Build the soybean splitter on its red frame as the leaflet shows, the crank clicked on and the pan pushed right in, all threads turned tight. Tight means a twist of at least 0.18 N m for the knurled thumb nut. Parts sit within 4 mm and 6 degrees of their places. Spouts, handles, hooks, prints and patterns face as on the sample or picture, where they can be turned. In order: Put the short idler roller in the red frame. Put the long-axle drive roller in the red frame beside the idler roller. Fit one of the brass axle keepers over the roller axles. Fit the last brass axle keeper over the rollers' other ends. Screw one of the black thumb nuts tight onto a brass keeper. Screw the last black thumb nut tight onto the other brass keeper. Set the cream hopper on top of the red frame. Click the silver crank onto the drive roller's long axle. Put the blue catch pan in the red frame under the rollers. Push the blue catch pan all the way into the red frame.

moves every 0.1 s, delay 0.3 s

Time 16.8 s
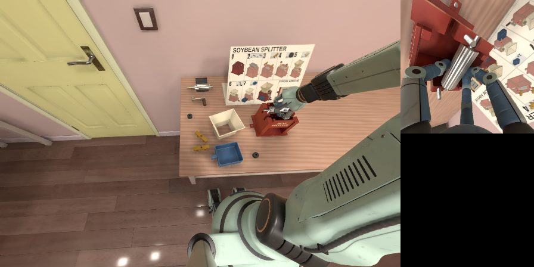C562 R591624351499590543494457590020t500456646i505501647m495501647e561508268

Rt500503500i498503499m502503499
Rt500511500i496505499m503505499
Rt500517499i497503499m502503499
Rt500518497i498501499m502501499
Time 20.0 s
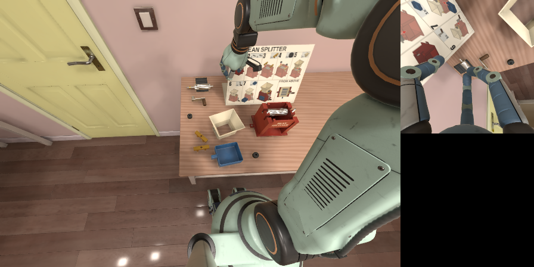C562 R528602376495596529413511452032t500444646i507504646m493504646e548511275

R473530528493467493500
R473532529492467494500
R475533529492468494500
R477531527493470496500
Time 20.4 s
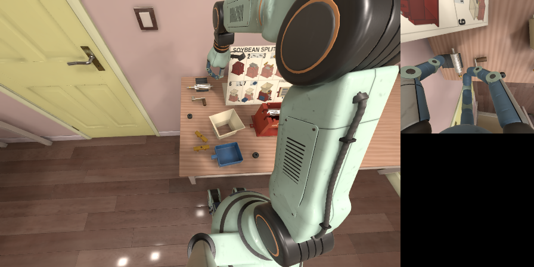C562 R516613387497598518449514415032t500444646i507504646m493504646e541522294

R480527523493475497500
R486520516495482498500
R492511510498490500500
R497504504
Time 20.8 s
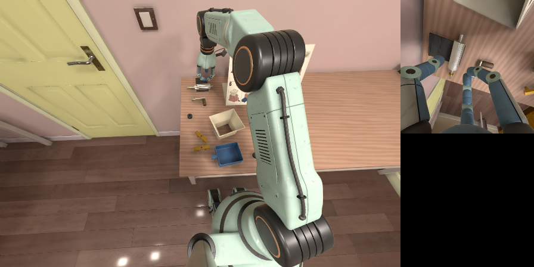C562 R505627399499600504494504400032t500444646i507504646m493504646e533544313

R499501501500499500500
hold
hold
R501506500
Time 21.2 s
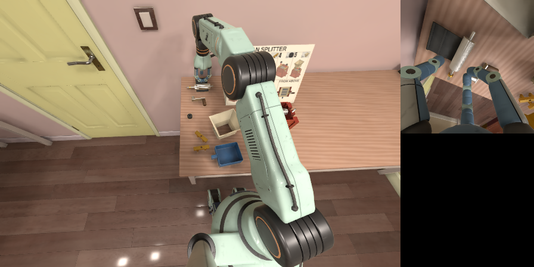C562 R502632402500600500508500400032t500444646i507504646m493504646e529558320

R501514499
R500521499500499501500
R500525499
R500524500501500500500
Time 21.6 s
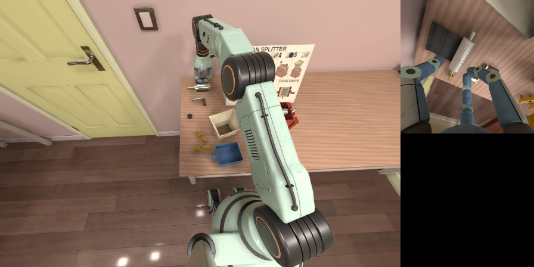C562 R502634402501600500508500400032t500444646i507504646m493504646e529559320

R500520500
R500515500
R500512500
R500507500
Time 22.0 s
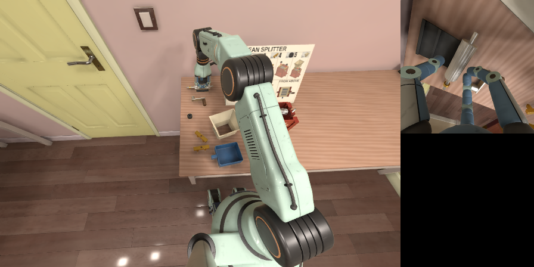C562 R502644402500600500508500400032t500444646i507504646m493504646e529561321

hold
hold
hold
Rt500506500i497498500m503498500
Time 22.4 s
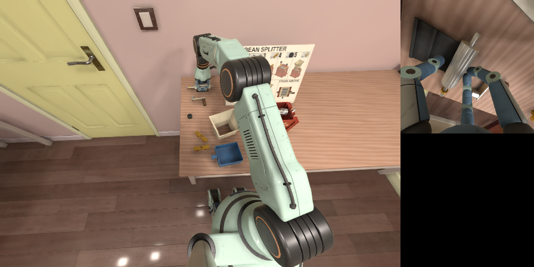C562 R502648402500600501508501400032t500444646i507504646m493504646e528562322

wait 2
Rt500505500
Rt500505500
Rt500505500
Rt500505500
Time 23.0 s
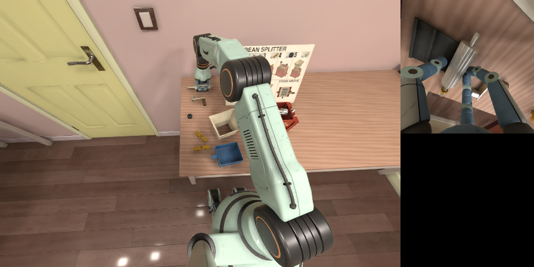C562 R502648402500600501508501400027t500450646i507502647m493502647e528562322

Rt500505500
Rt500505499i491497495m508497495
Rt500516496i479489485m521489485
Rt500526492i469483473m531483473
Rt500529491i467483470m533483470
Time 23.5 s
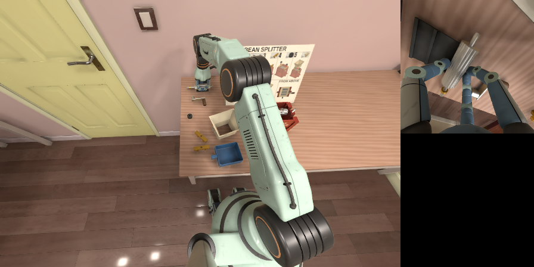C562 R502648402500600501508501400023t500456647i507502647m493503647e529562322

Rt500529491i467483470m533483470
hold
hold
R500492500
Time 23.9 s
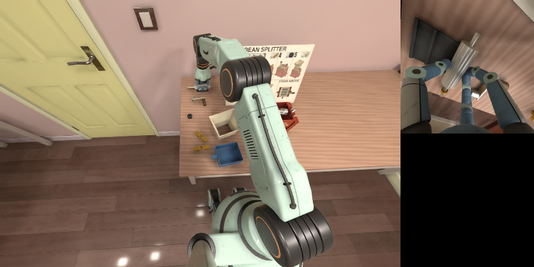C562 R502648402500600501508501400019t500458646i505501646m495501646e528562322

R500484499
R501474495501504501500
R502467489503509502500
R505463479507515503500
R507463470509521504500
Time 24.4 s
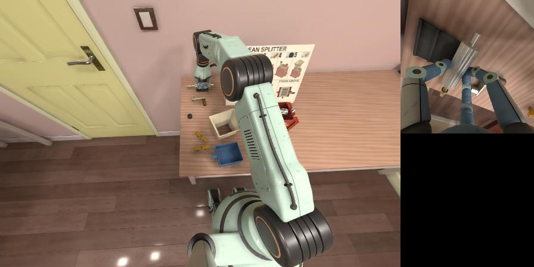C563 R502644401500600501507501400019t500458646i505501646m495501646e529561321

R508464465509525506500
R508467465508525507500
R510469466507526507500
R513471468505526507500
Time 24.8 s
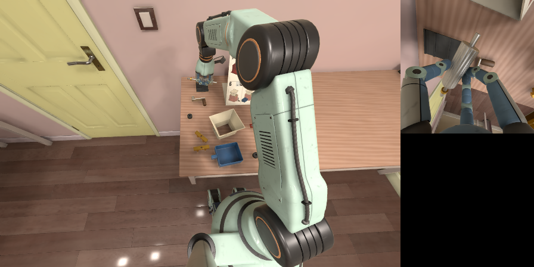C562 R505628392496599512481511403018t500458646i505501646m495501646e533539309

R516473471504526508500
R518476474502526508500
R520478475501527507500
R522479476500527507500
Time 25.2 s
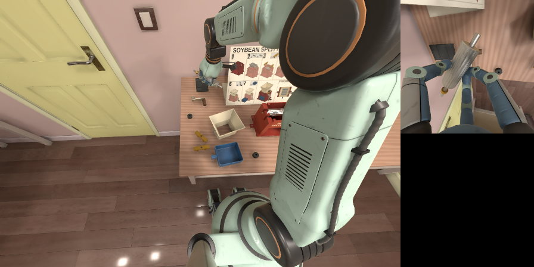C562 R510615378492596525443516420018t500458646i505501646m495501646e540519289

R523480477499526508500
R524481478499527508500
R524482479498527507500
R525482480498526507500
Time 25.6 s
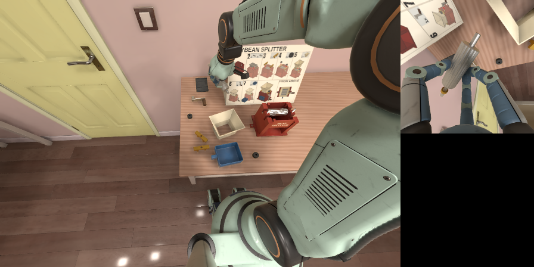C562 R519605367492595530414509450018t500458646i505501646m495501646e546510273

R526483481498526507500
R527484481497527506500
R528486482497527506500
R529488483497527506500
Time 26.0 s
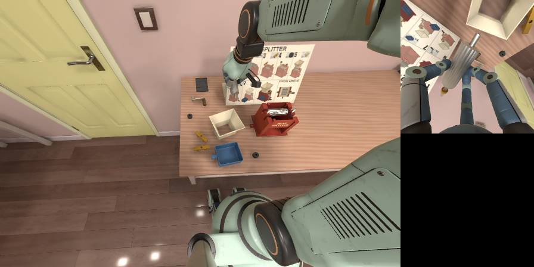C562 R530597358493595532401497488018t500458646i505501646m495501646e551505260

R530490485496527506500
R531493486495527506500
R532497487495527505500
R533501488494527505500
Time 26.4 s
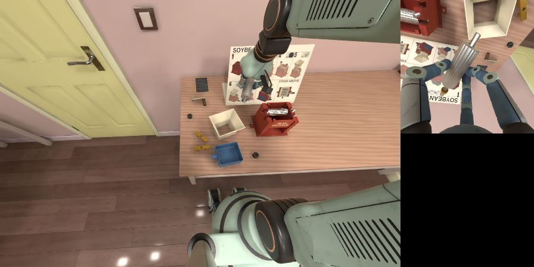C562 R543591350496596529405487530018t500458646i505501646m495501646e553503250

R534505490493527504500
R535509493492526503500
R537515495491526503500
R538520497490526502500
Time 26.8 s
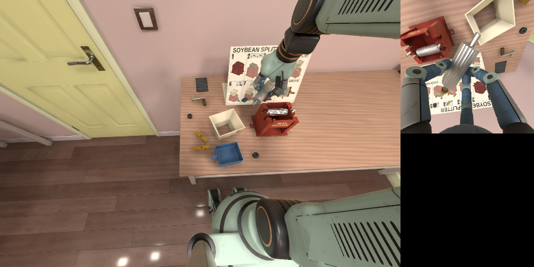C562 R557591344499598522427484567018t500458646i505501646m495501646e552503247

R540525500488525501500
R540530502487524500500
R538533504486521499500
R535533505487518499500
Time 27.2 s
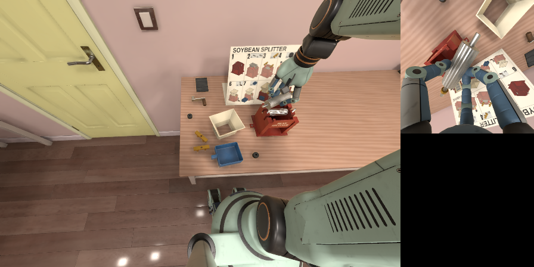C562 R574598342500600508460493591018t500458646i505501646m495501646e554504256

R524524505491512498500
R515516503494507498500
R506506501498503499500
R501501500
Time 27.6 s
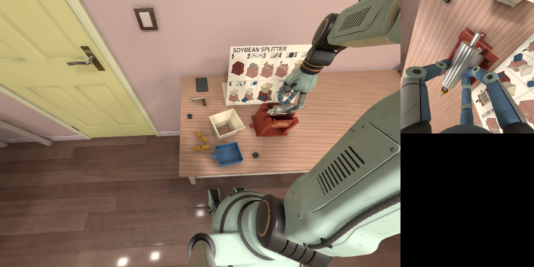C563 R590613343500599488489512599018t500458646i505501646m495501646e561511275

hold
hold
R499506500499500499500
R499513500498501498500
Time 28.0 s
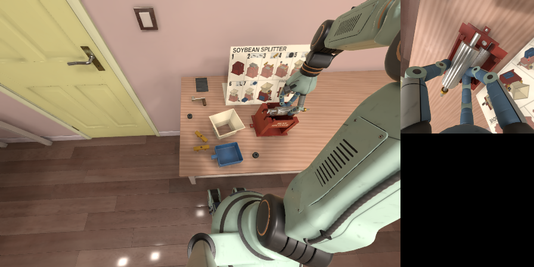C562 R592615344501599485494515599018t500458646i505501646m495501646e564514281

R499516500
R499516500499500500500
R499513500499500500500
R500510500
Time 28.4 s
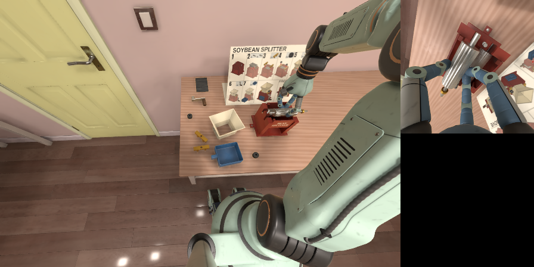C562 R592619344502598483495517598018t500458646i505501646m495501646e564515282

R500505500
R500501500
hold
hold
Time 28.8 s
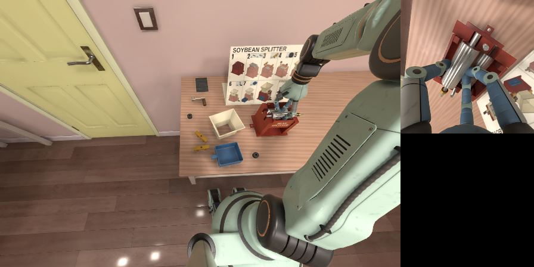C562 R592625344502598482495518598018t500458646i505501646m495501646e565516285

R500500500t500497500i498501497m502501497
Rt500495500i506506500m494506500
Rt500494499i507506500m493506500
Rt500494500
Ri503502501m497502501
Rt500496501i502501501
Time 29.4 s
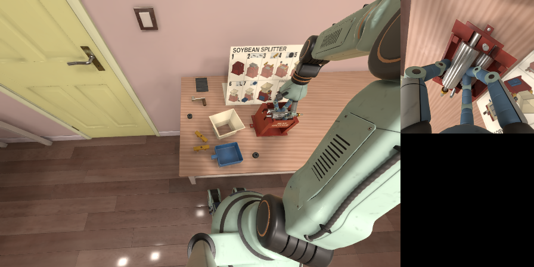C562 R592625344502598482495518598022t500457646i506503646m493503646e565517286

Rt500497501i502501501
Rt500499502
Ri503502502
Rt500500501
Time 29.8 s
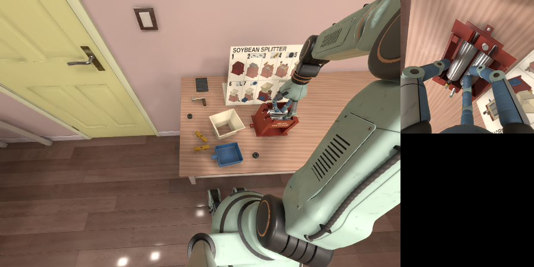C562 R592625344502598482495518598031t500456645i511506646m489507646e565517286

Rt500499500
Rt500498499i501501501
Rt500497498i500502500
Rt500496498
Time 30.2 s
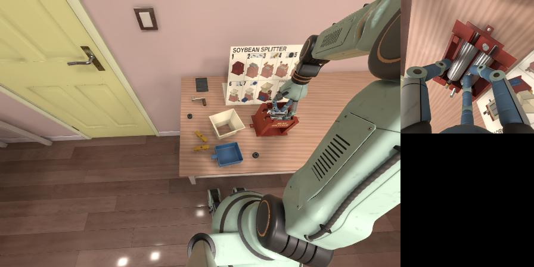C562 R592625344502598482495518598031t500458647i512507647m488507647e565517286

R500499500t500496498i499502500
R500493501t500496500i499502500
R499485502501500500500t500498501
R498475502506501499500t500500502i500499500
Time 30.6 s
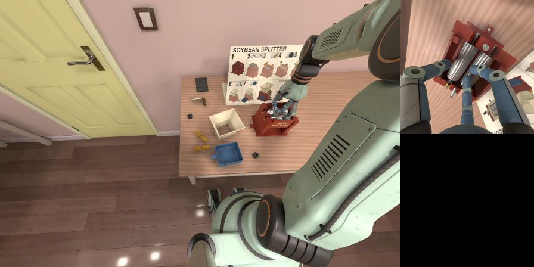C562 R592625344502598482495518598031t500457645i512507647m488507647e565517286

R493469499511502498500
R475476493514507498500
R456486487514512498500t500501501
R444497485510515499500
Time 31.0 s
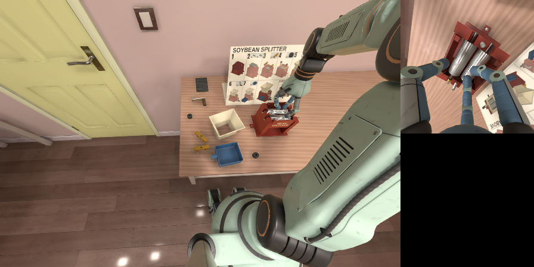C563 R591618344503599486495514599033t500454645i511508647m488507647e563514281

R440503486506516501500
R439507487503516502500
R439508487501516503500
R438509487501516503500
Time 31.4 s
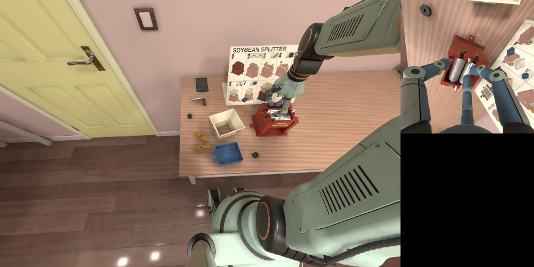C562 R575612341506600504511495599032t500455646i512507647m488507647e555506264

R439510487500516503500
R438511488499516502500
R438513489497516501500
R440518489495515499500
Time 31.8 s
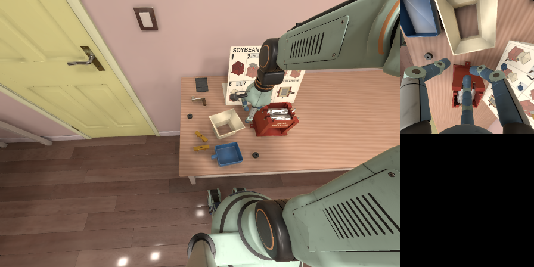C562 R548615334505600507535492593032t500455647i512507647m488507647e552505257

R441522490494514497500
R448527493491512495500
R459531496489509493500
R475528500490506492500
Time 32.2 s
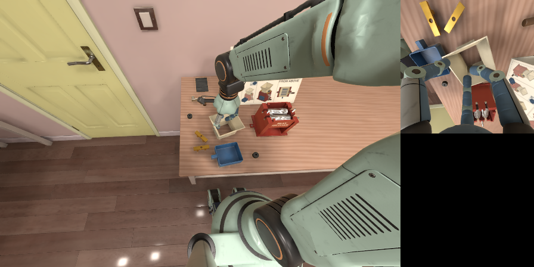C562 R521621329507600502556495582032t500455647i512507647m488507647e547506264

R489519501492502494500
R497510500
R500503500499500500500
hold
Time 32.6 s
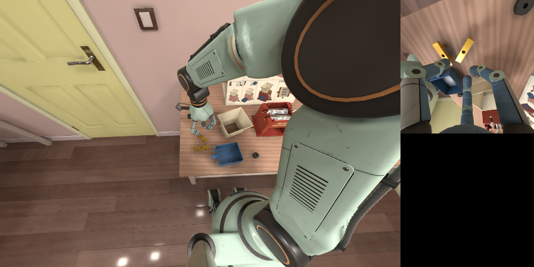C563 R504632326517598487567498574032t500455647i512507647m488507647e533515280

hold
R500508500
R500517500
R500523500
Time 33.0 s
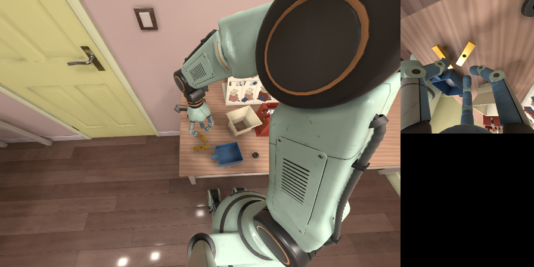C562 R503635326519597483567500574032t500455647i512507647m488507647e531517283

R500525500500499500500
R500521500
R500516500
R500508500
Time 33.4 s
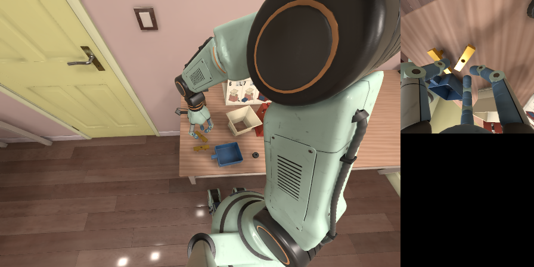C562 R503641326519597483567500574032t500455647i512507647m488507647e529520286

hold
hold
Rt500505500i495497500m504498500
hold
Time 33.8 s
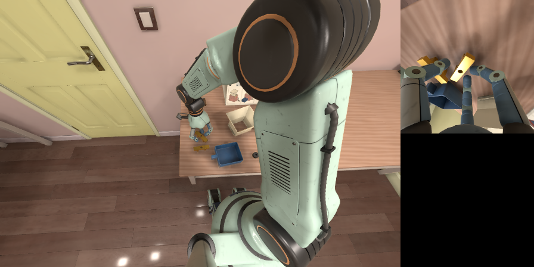C562 R503648326519597483567500574032t500455647i512507647m488507647e527523290

Rt500505500i495497500m504497500
Rt500505500i495496500m505497500
Rt500505500
Rt500505500i497498499m504498500
Rt500505500
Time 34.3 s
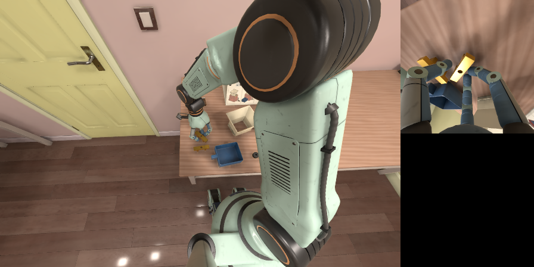C562 R503648326519597483567500574023t500460647i507505647m492505647e527523290

Rt500505500
Rt500505500
Rt500505500
Rt500505500
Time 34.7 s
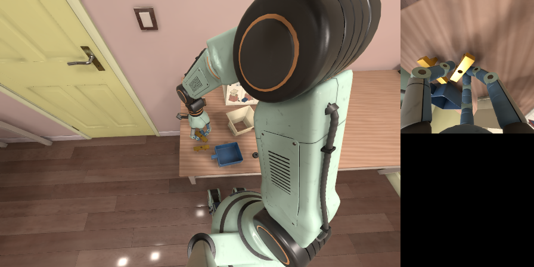C562 R503648326519597483567500574016t500466647i506503648m493503648e527523290

Rt500502499i494498497m506498497
Rt500505498i490495494m511495494
Rt500508497i485492491m515492491
Rt500509496i484492490m516492490
Rt500509497
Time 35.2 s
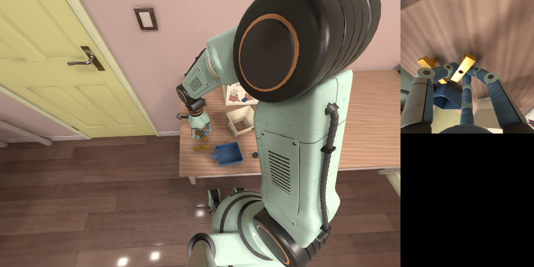C562 R503648326519597483567500574012t500472647i507503648m494503648e527523290

hold
hold
R500493500
R500485500500499501500
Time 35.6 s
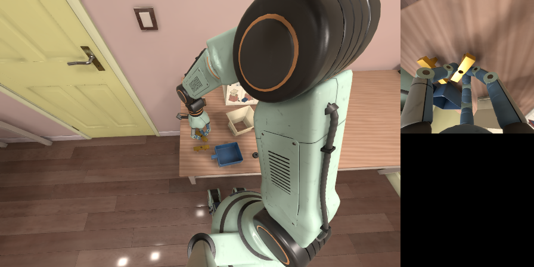C562 R503648326519597483567500574010t500473646i506501647m495501647e527523290

R501473499502495503500
R502462498504490506500
R502452497506484508500
R504448497507480509500
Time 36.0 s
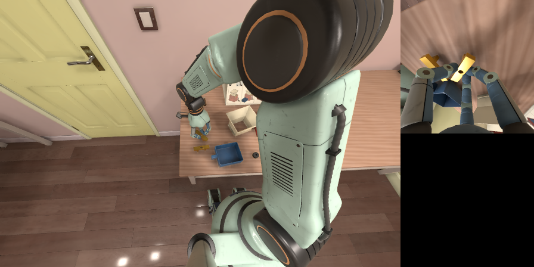C562 R503645326519597483566500575010t500473646i506501647m495501647e528521288

R510451499508477508500
R519459501507476506500
R527465503505474504500
R533472504504474501500
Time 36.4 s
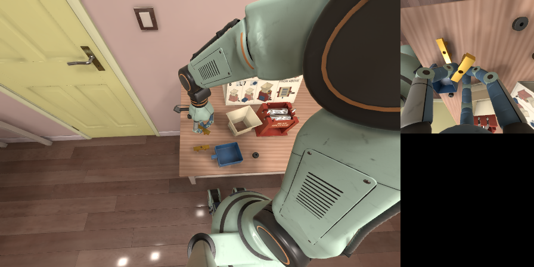C562 R504626325510599495548499588010t500473646i506501647m495501647e539510272

R537477505504474499500
R540479506504473498500
R543482507504473497500
R544484507503474496500
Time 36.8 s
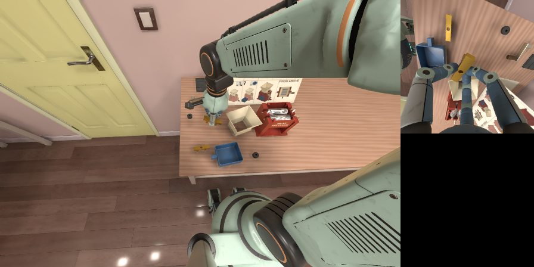C562 R515610327502600507512493599010t500473646i506501647m495501647e550504256

R546485507503473495500
R546486507502473494500
R547488508502474493500
R548489508502474493500
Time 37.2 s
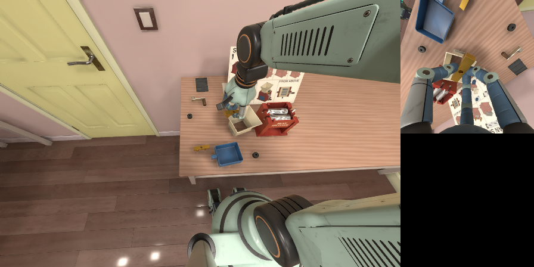C562 R533602330501599513471487595010t500473646i506501647m495501647e554503245

R549489509502474493500
R548491509501474493500
R549494508501474493500
R550496509501474493500
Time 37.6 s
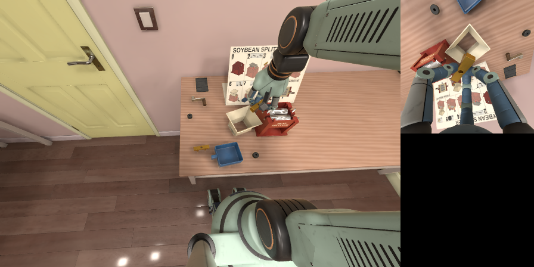C562 R554596333502598518435488575010t500473646i506501647m495501647e552503241

R549499509501474493500
R550504509501473493500
R549513510502474494500
R547522510502475495500
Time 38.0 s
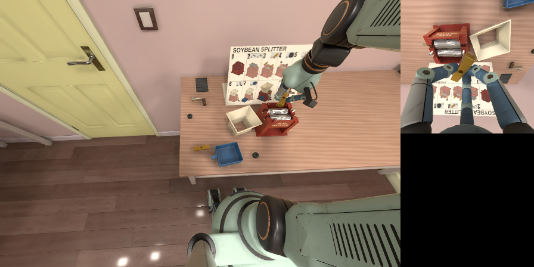C562 R575593337503598521410493544010t500473646i506501647m495501647e551503245

R537532509501481497500
R524538506500488499500
R511531503500494500500
R503520501
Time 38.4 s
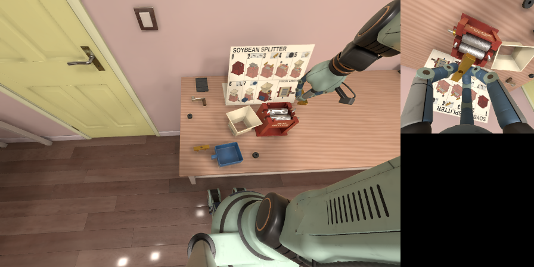C562 R596598341501597525400500506010t500473646i506501647m495501647e555504256

R500509500
hold
hold
R500506500501500501500
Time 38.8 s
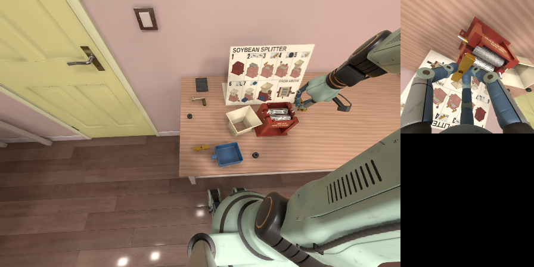C562 R603611343498597525400500494010t500473646i506501647m495501647e561507265

R500513499501500502500
R500515499500500502500
R500514499
R500513500
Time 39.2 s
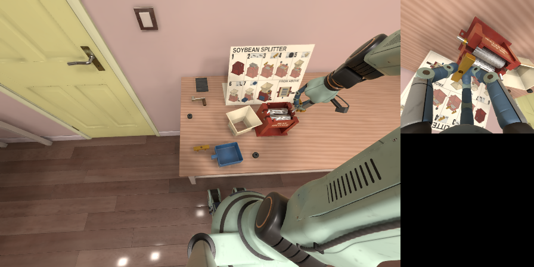C562 R603613343498597526400500494010t500473646i506501647m495501647e562507265

R500511500
R499509500
R499508500
R500505500
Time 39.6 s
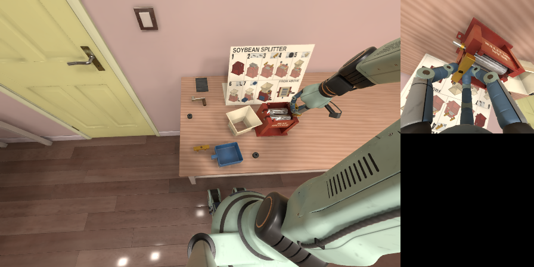C562 R603619343496597526400498494010t500473646i506501647m495501647e564508269

hold
hold
hold
Rt500494500i502503500m498503500
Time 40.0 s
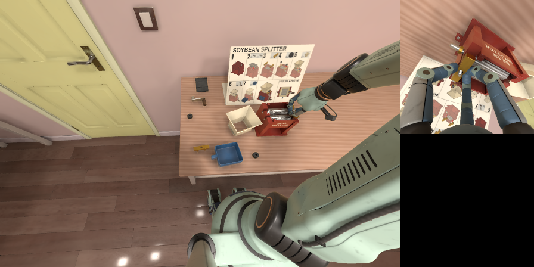C562 R603623343496597525400498494010t500473646i506501647m495501647e565509270

Rt500495499
Ri502503500m498503500
Rt500494500i502503500m498502500
Rt500491501i502502500m497502500
Ri503502500
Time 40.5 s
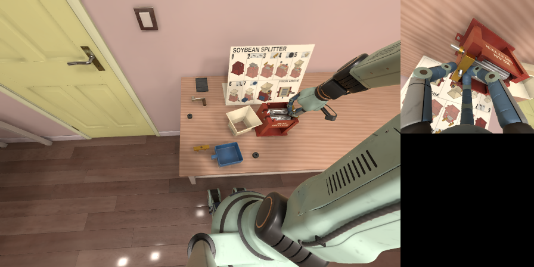C562 R603623343496597526400498494016t500468646i508503647m493503647e565509270

Ri503502500m497502500
Rm497502500
hold
hold
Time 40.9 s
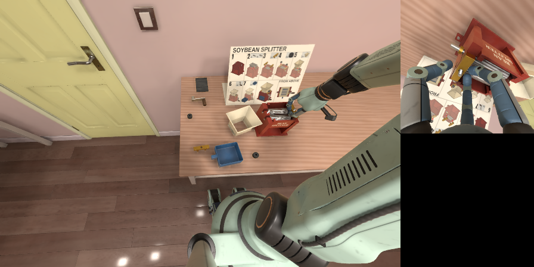C562 R603623343496597526400498494026t500460646i510506647m491505647e565509270

hold
R500495498
R500488496
R497480494500502500500
R491476494501505499500
